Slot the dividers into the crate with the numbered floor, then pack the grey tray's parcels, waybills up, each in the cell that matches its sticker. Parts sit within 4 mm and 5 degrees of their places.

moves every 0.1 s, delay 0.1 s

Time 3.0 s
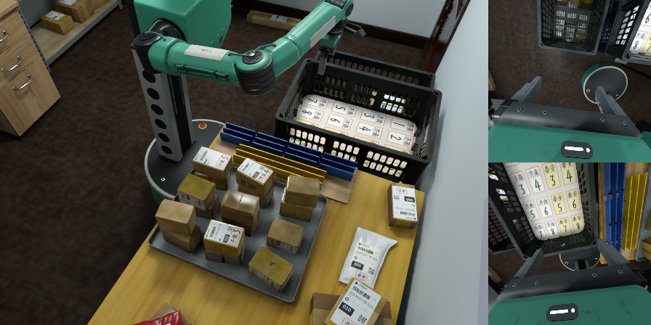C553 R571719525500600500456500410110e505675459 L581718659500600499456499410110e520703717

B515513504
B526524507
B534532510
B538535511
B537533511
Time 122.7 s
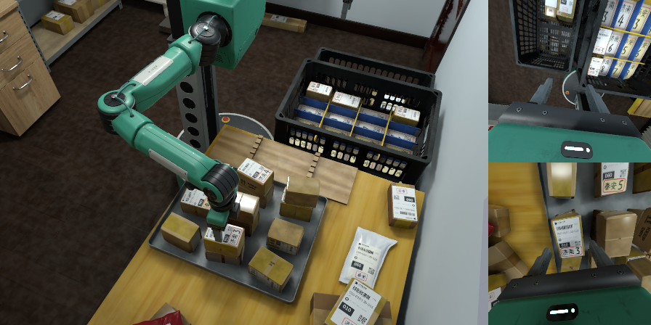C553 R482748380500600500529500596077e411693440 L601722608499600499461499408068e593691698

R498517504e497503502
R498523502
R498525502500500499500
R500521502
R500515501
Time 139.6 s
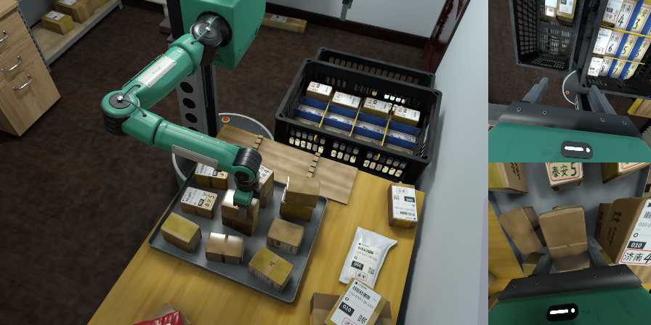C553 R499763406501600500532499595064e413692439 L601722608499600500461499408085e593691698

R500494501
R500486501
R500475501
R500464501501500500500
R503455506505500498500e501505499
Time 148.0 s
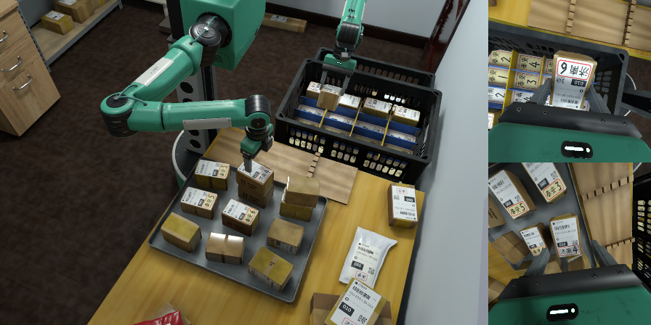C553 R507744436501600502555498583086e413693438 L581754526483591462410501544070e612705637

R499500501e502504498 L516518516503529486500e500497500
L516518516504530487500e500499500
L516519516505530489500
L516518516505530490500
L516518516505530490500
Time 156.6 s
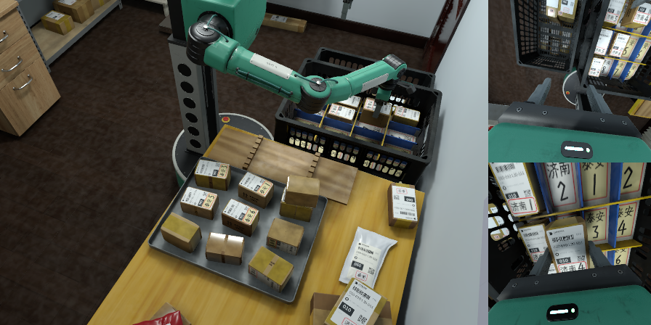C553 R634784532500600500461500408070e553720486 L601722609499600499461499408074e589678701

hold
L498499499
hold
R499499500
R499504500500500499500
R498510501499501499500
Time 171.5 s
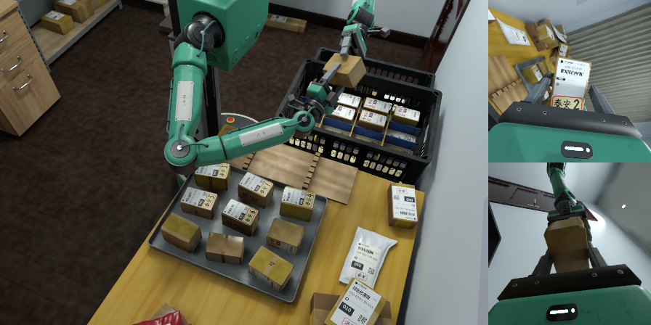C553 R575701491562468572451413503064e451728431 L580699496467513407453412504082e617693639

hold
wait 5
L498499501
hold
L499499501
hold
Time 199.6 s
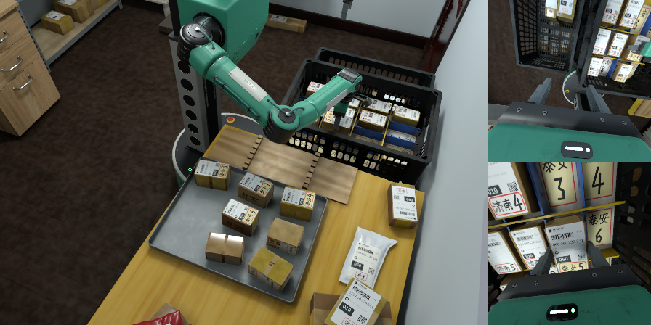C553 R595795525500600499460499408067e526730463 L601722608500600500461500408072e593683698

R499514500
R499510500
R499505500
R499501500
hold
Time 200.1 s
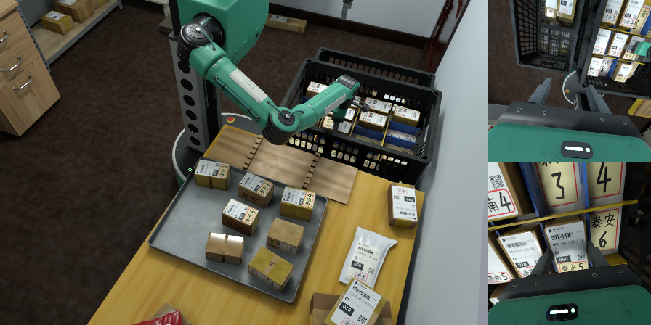C553 R595802525501600499461499408067e526734464 L601722608500600500461500408072e593683698

hold
R499499499500500500510
R499499499500500500505
hold
hold
R498498500
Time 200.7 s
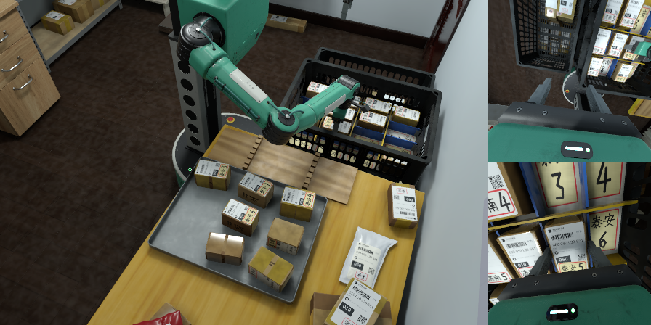C553 R595802525500600499461499408072e526734464 L601722608500600500461500408072e593683698

R498491500
R499482500
R499473500
R499465500500502500500
R497458499500510500500
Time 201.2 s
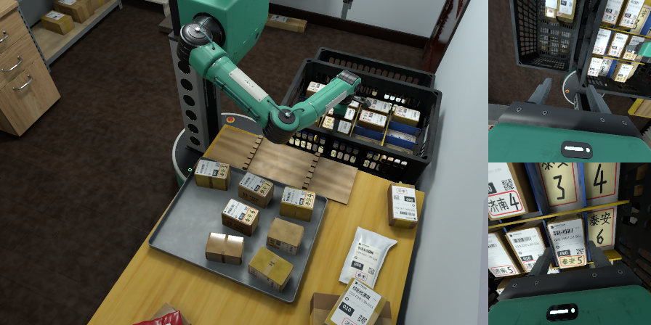C553 R595793525501600499460499408072e527728462 L601722608500600500461500408072e593683698

R494455498500519500500
R486458493501526500500
R477464486501530500500
R467474480500531500500e476497476
R459482475500531500500e468501473 Le499497500
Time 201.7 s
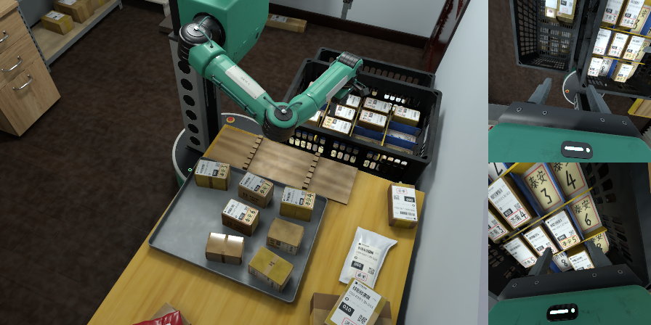C553 R589772522501600500429500430072e523722456 L601722608499600500461499408072e593683698

R453489472500530500500e460504470
R449493470500529500500e455502470
R448495470500529501500
R448495469500530501500
R448496469500530500500
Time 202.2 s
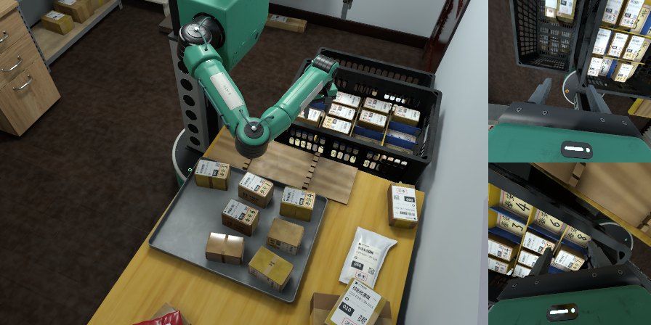C553 R563766507501600499402501480072e500722440 L601722608499600500461500408072e593682699

R448496469500530500500
R448496469501530501500
R448496469501530501500
R449495468500529501500
R450495468500529501500
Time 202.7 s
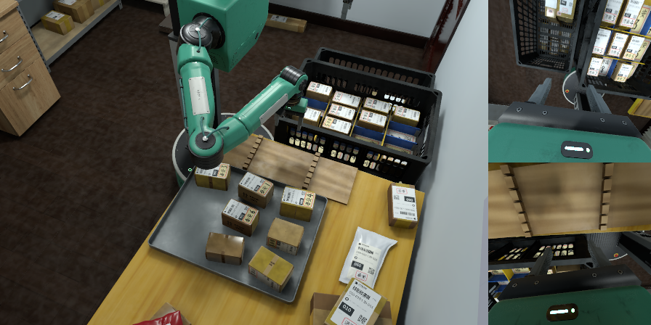C553 R535764490501600500407501537072e465719429 L601722608500600500461500408072e593682699

R452495467500530500500
R451495466500530500500
R451495466500529501500
R452495467500528501500
R452495468500528500500
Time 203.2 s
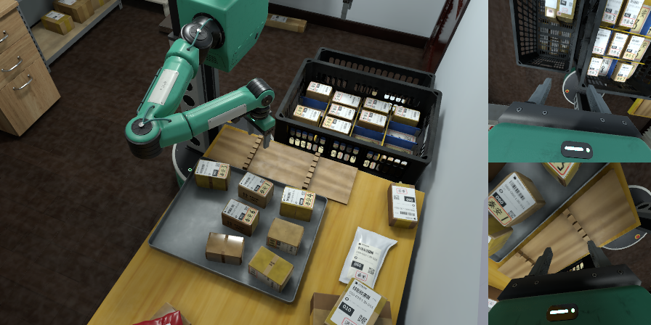C553 R507761471501600500443500582072e423707432 L601722607500600500461500408072e593682699

R449495469500528500500
R448496474500528501500e442469540 L499499501
R448498478500529501500e447474544
R456502483500526500500
R466506487499521501500
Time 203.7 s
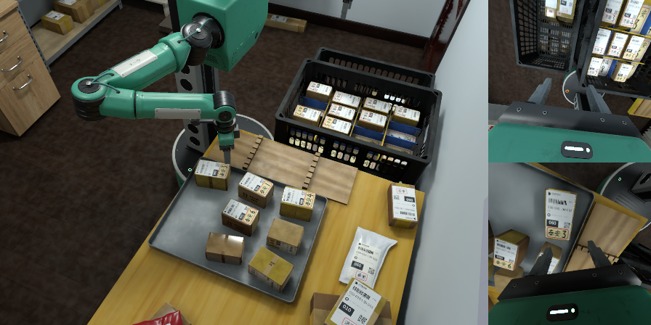C553 R480759455500600500494500600072e388689453 L601721608500600500461500408072e593682699

R480509492499515501500
R490511496500509500500
R496507498500504500500
hold
hold
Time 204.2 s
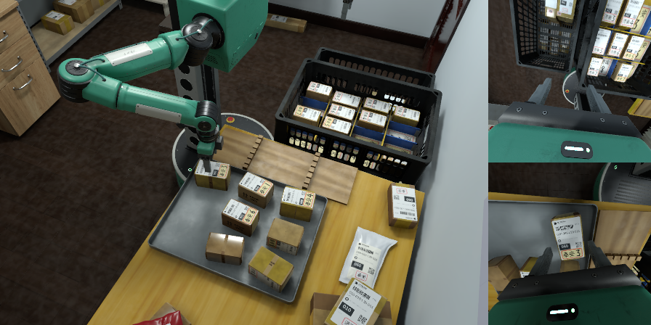C553 R469764451500600500520500598072e381683462 L601722607500600500461500408072e593683698

R500499501500500500500
hold
R500503501500500500511
R500512501
R500520501500500499500
R500525501
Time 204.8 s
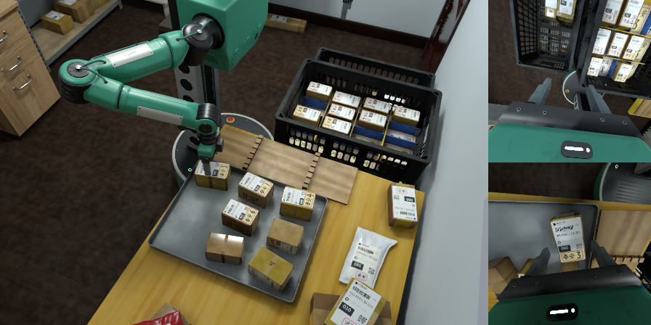C553 R469768451500600500520500598083e382683461 L601721607500600500461500408072e593683698

R499525501
R499520501
R500513501
R499506501
hold
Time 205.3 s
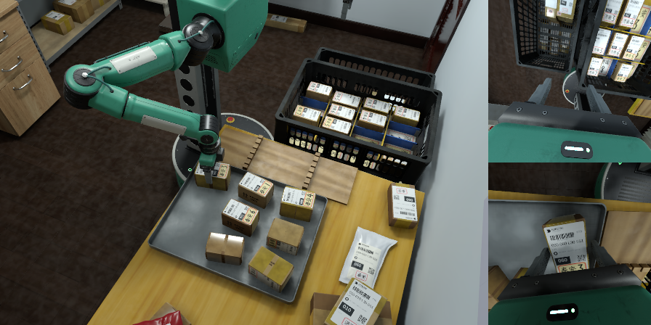C553 R470779451500600500520500598083e385684457 L601721607500600500461500408072e593683698

hold
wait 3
R500499501
R500499502
hold
hold
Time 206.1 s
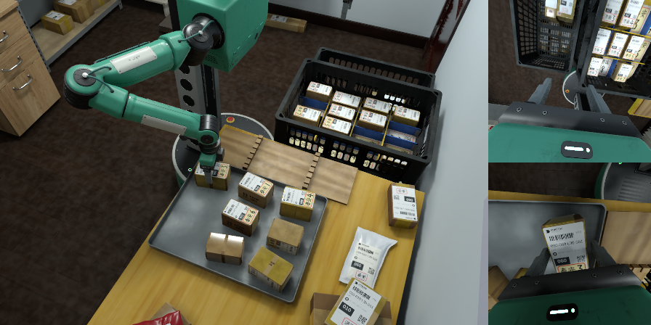C553 R470779452501600500520500598083e385685457 L601721607500600500461500408072e593683698

hold
R500500500499501500496
hold
R499499501500500500496
hold
R499499501500500500496
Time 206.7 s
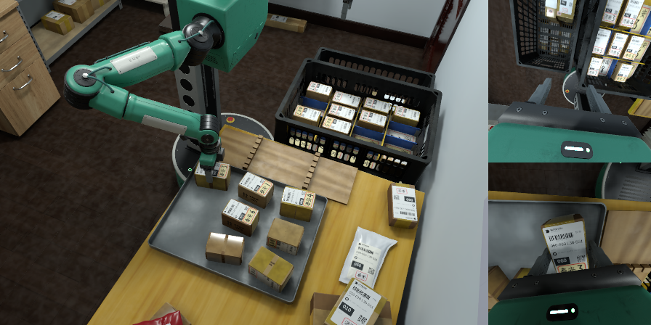C553 R470779452500600499521500598075e385685457 L601721607500600500461500408072e593683698

Re499504500
R500499500500500500496
hold
R499499501500500500496
hold
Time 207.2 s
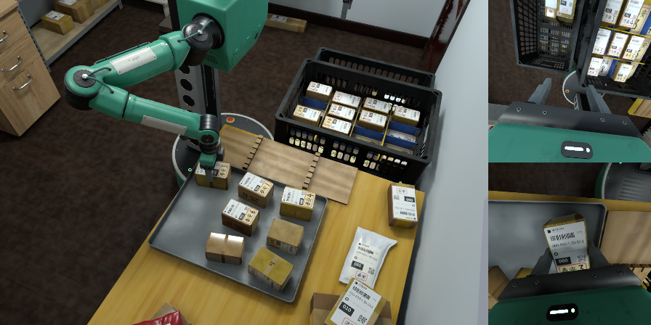C553 R470779452500600500520500598068e385685457 L601721607500600500461500408072e593682698

R499495501
R500487500
R500476500
R499465501500498500500
R502457503500492500500
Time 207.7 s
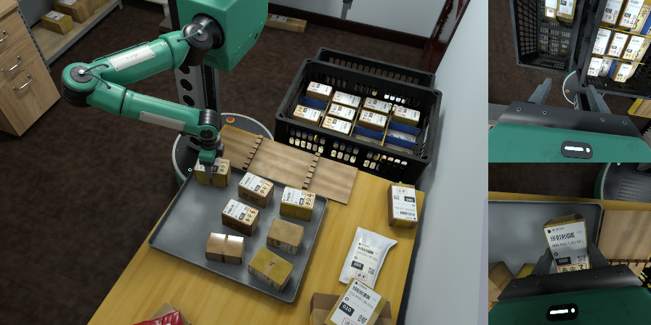C553 R470769452500600500519500598067e382684460 L601721607500600500461500408072e593682698

R509453505500483500500e497505502
R521460509500475500500e510514486
R538474515500471500500
R550487520500471500500
R555496522500474500500
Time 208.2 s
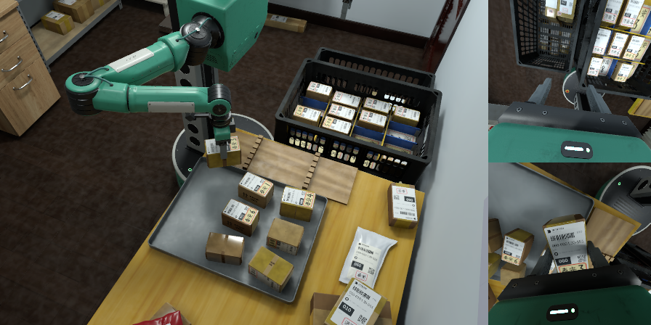C553 R482752457500600499479501598067e387689454 L601721608500600500461500408072e593682698

R555499523500475500500
R555499523500476500500
R555499523500476499500
R555500523500476499500
R555500523500476499500e577521487
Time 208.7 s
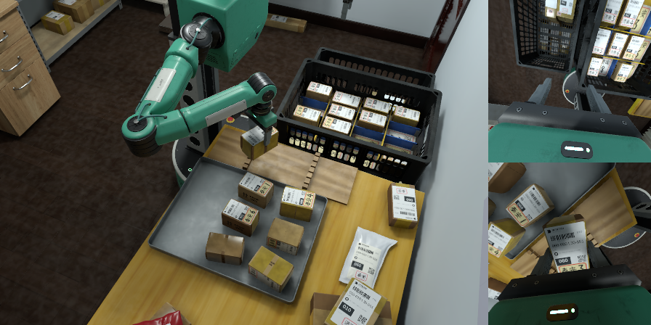C553 R514751469500600500436501577067e426706431 L601721607500600500461500408072e593682698

R555500523500476500500
R555499523500476500500
R555499523500475499500
R555499523500476499500
R554499523500476499500
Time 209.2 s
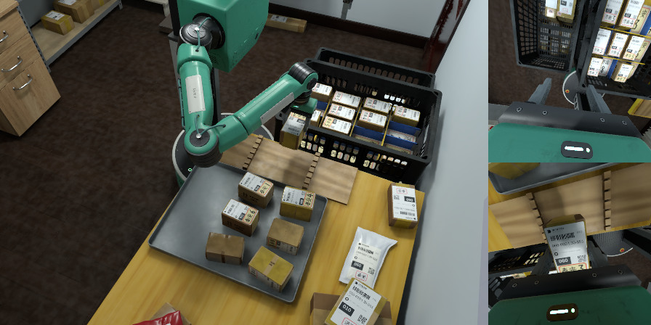C553 R545752481500600500408500539067e467716429 L601722608500600500461500408072e593682699

R554500523500476499500e556490514
R555500522500476499500e554484517
R555499521500476499500
R555500522500476499500
R555500522500476499500
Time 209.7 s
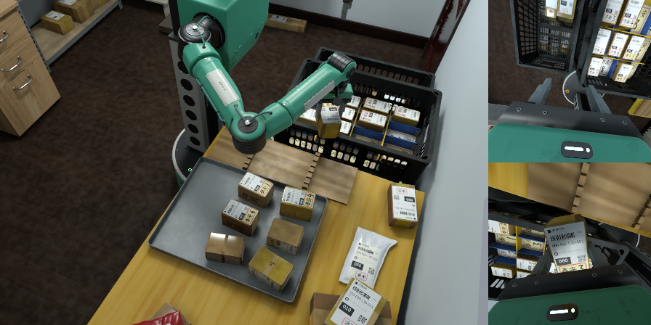C553 R577752494500600500400500493067e500713438 L601722608500600500461500408072e593682699

R555499521500475499500
R554499521500475499500
R554500521500476499500
R553506520500475499500
R550516519501472499500
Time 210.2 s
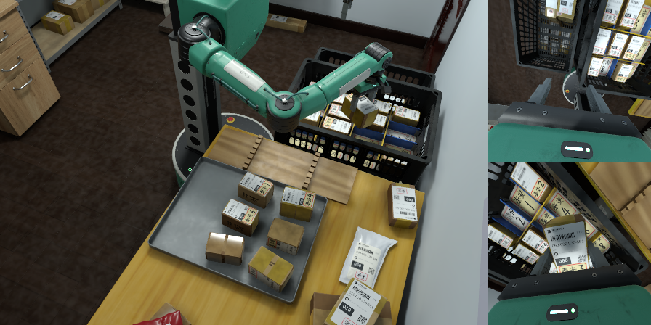C553 R608753506500600500415500448067e526710457 L601722608500600500461500408072e593682699

R542530515501471499500
R528544509500473499500
R514550503500477499500
R504546499500482499500
R499537498500487499500
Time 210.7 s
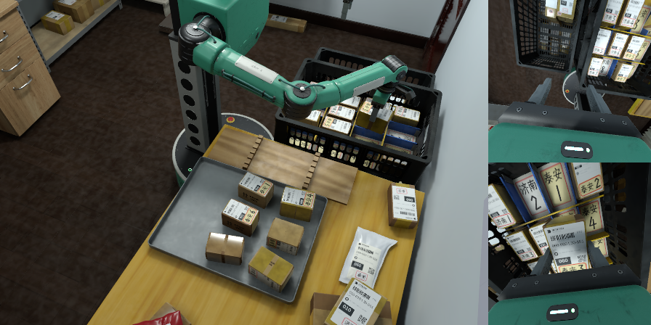C553 R625774513500600500450500413067e539716475 L601722608500600500461500408072e593682699

R498524498500492499500
R498513498500495499500
R498505499
R498501499
hold
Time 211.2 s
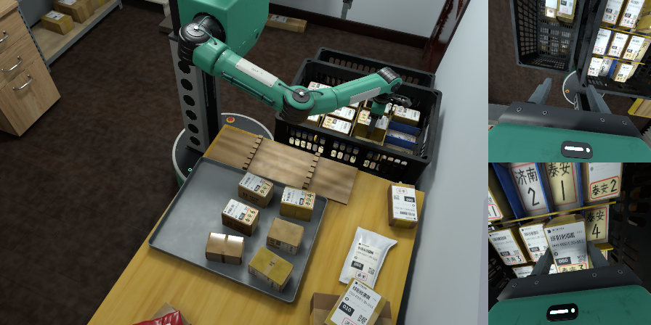C553 R625784513501600500461500408067e539721476 L601722608500600500461500408072e593682699

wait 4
R498498499
R498498498
hold
hold
hold
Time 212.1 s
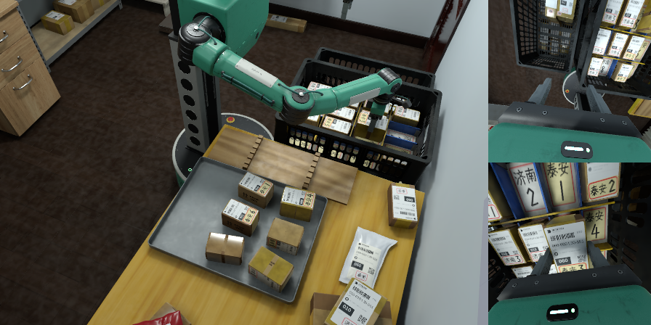C553 R624784512501600500460500408067e538721475 L601722608500600500461500408072e593682699

R499506500
R500514500500500501500
R500520500
R499523500
R498522500
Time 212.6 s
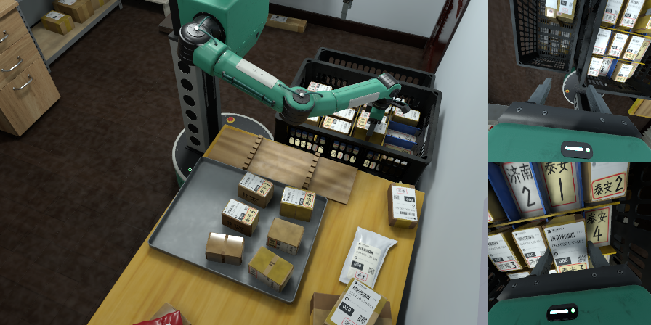C553 R625791512500600500460500408067e539724477 L601722608500600500461500408072e593682699

R499518500
R499513500
R498510500
R499505500
R499501500
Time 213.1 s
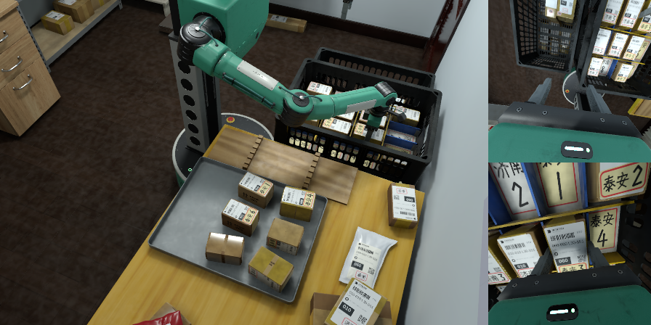C553 R625800512500600500460500408067e539729480 L601722608500600500461500408072e593682699

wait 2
R498499499499500500510
R498499499499500500505
R499499500
hold
R499494500
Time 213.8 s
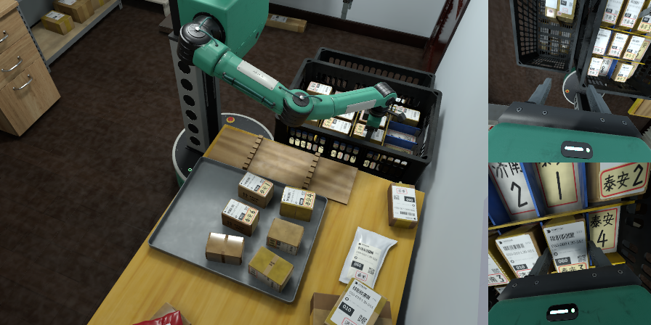C553 R625800512500600499460499408072e539729480 L601722608500600500461500408072e593682699

R499485500
R499475500
R498467500501501500500
R497460498501507500500
R496453497501517500500
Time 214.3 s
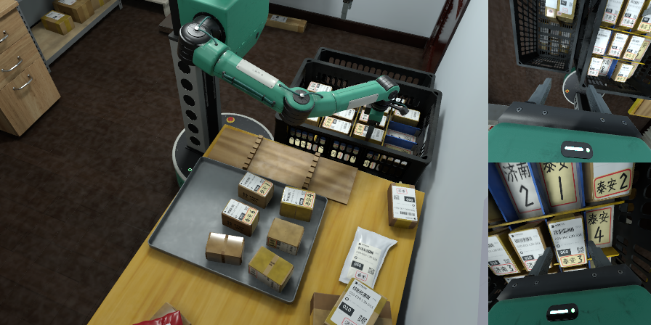C553 R625788512500600500458500409072e539722476 L601722608500600500461500408072e593682699

R489454491501524500500e492486483
R478460481500529500500
R468471471500530500500
R460483464500527500500
R456491460500525500500
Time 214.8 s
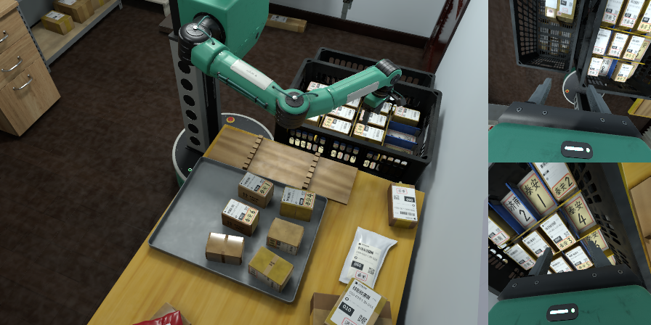C553 R616769504501600500423500436072e532716464 L601722608500600500461499408072e593682699

R455496459500523500500
R454498458500522501500
R454498459501522501500
R454498459501522501500
R455498459500522501500
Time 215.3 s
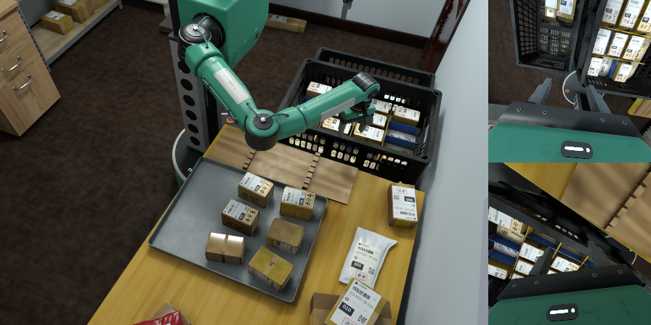C553 R592766482501600500403501476072e507717443 L601722608500600500461499408072e593682699

R455498459500522500500
R455498459500522500500
R455497459500522501500
R456497459500522501500
R456497459500522500500
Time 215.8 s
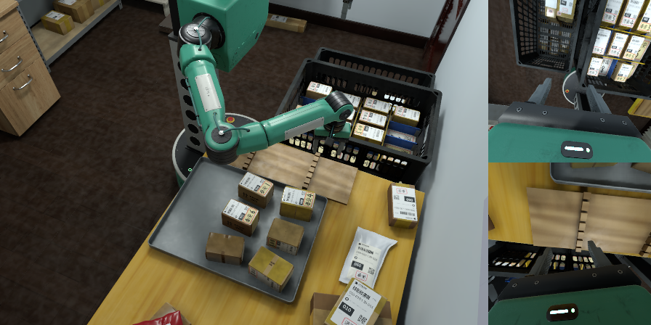C553 R567765459501600500402501519072e478716430 L601722608500600500461500408072e593682699

R455497460500522500500
R455497459500522500500
R455498460500522501500
R456497460500522501500
R456497460500522500500
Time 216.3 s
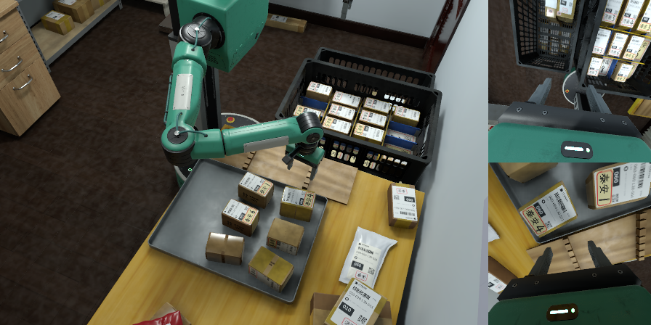C553 R542763436501600500419500558072e449712427 L601721608500600500461500408072e593682699

R456497459500522500500
R456497460500522500500
R456497460499522500500
R455497460499522501500
R456497460500522501500
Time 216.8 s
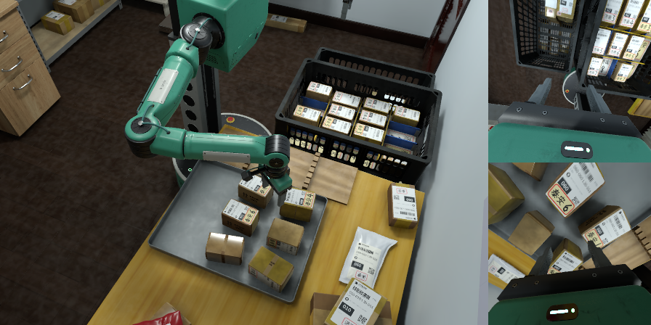C553 R517762414501600500450501587072e425706431 L601721607500600500461500408072e593682699

R456497460500522500500
R456497460500522500500
R456498461500522500500
R460501464499522500500
R467506470499520500500
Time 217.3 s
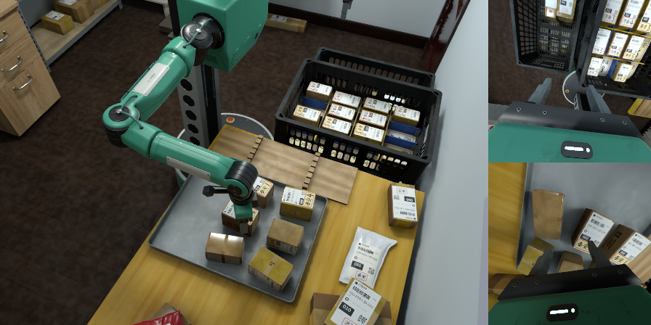C553 R493761391500600501491499600072e411701437 L601721607500600500461500408072e593682699

R476509479500516501500
R487511489500511501500
R495508496499506500500
R498503500
hold
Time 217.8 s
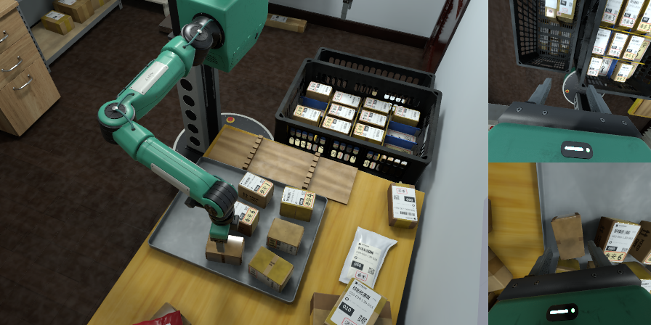C553 R482766380500600500518500598072e409700438 L601721607500600500461500408072e593682699

hold
hold
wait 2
R500499503
hold
hold
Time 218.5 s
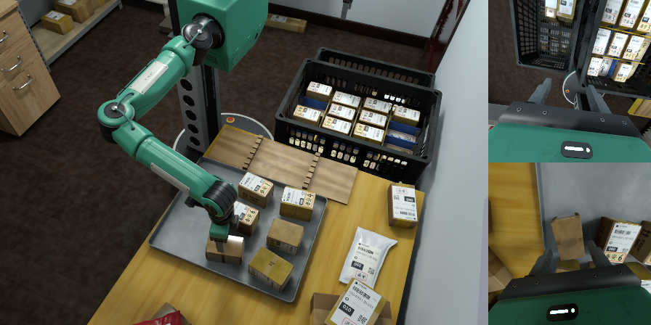C553 R482767381500600500518500598072e409700438 L601721607500600500461500408072e593682698

R500499501
hold
R500500501500500500512
R499505501
R500512501
R500518500
R500521500
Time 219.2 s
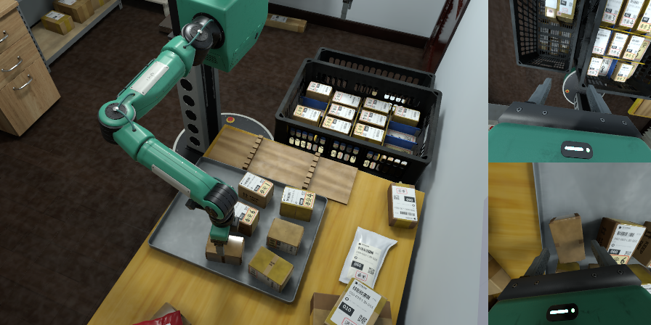C553 R482771381500600500518500598084e409700438 L601721607500600500461500408072e593682699

R500522500
R500521501
R500517501
R500511501
R499506501
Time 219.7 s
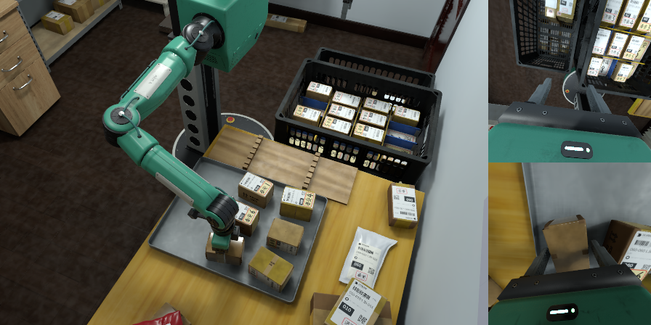C553 R482782381500600500518500598084e411702437 L601721607500600500461500408072e593682699

hold
hold
hold
R500499501500500500496 L500499501500500500512
hold
R500499501500500500496 L499500501
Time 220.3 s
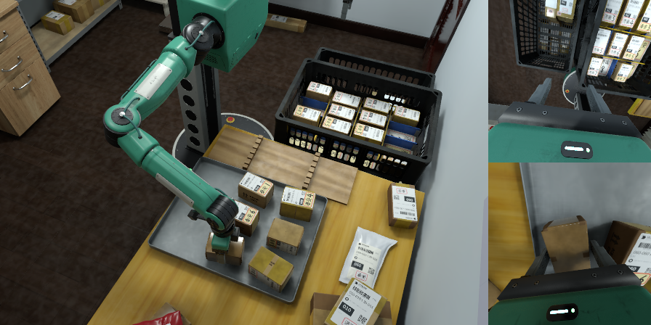C553 R482784381500600500518500598080e412703436 L601721607500600500461500408084e593682698

hold
R499498501500500500496
hold
R500499501500500500496
R500499501
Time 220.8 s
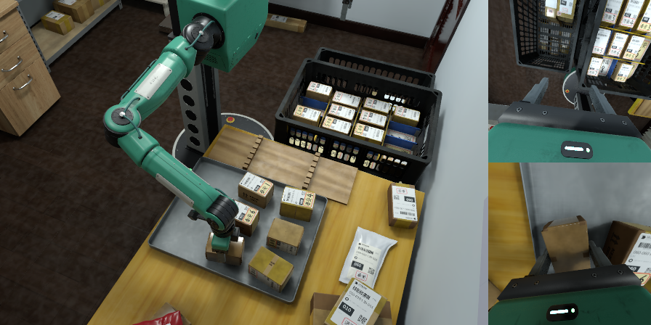C553 R482784381500600500518500598072e412703436 L601721607500600500461500408084e593682698

R500499501500500500496
hold
R499495501
R499487501
R500476501500500499506
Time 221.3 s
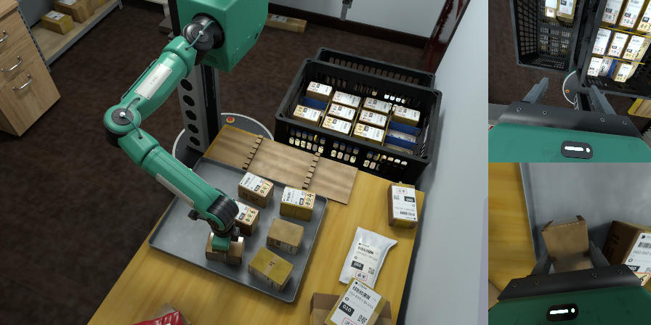C553 R482783381500600500518500598068e412703437 L601722607500600500461500408084e593682698

R500464501
R504457507503500497500
R514454518510501492500
R524457530516502488500
R531465539517502486500
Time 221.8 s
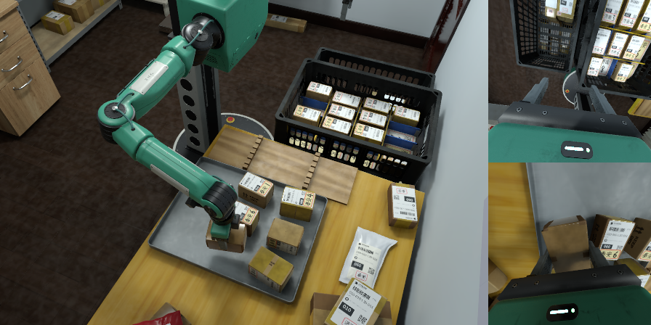C553 R485764384506600507519492598067e409700438 L601721607500600500461500408084e593682698

R536471544516501486500
R538472547516501487500
R538473547516501487500 L499496500498501501500
R538474547516502487500 L498489495495503503500
R538474547516502488500 L497483485492505506500
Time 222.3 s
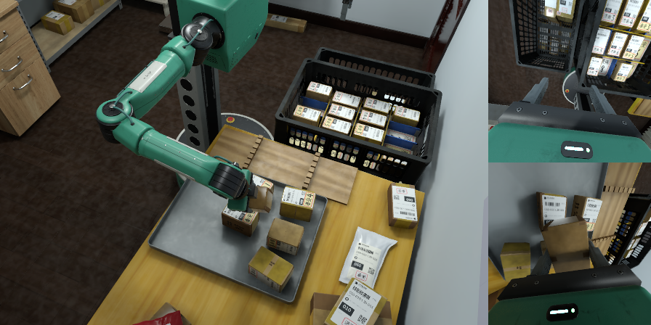C553 R504748407531588536514459590067e409699438 L601721607499600499460499408084e593682699

R538473546516501488500 L495479470488508509500
R538473546516501487500 L493479455485510510500
R538473546517501487500 L492481446484511510500
R537472545517501488500 L492483442484511510500e520492468
R537472545516501488500e513503494 L492484441483510510500e519495465
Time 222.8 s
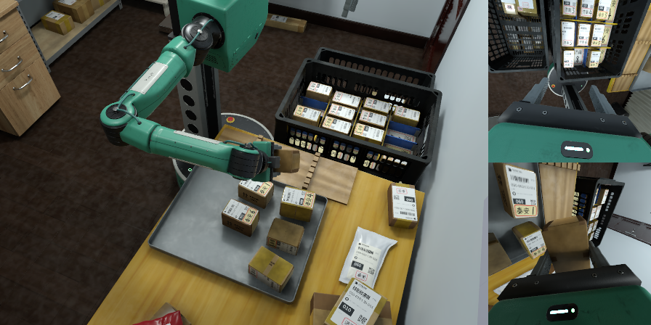C553 R525734432550564558503432573067e412701436 L598710588481596478449471419084e599679689

R537472546516501487500 L492485442482509509500e518499466
R537470547517501487500 L492485442482509508500e518503465
R536471546516501488500 L493484442482508507500e517504463
R536472544516501488500 L493484442481508507500e516509463
R536472544517500488500 L493484442480507507500e515512462
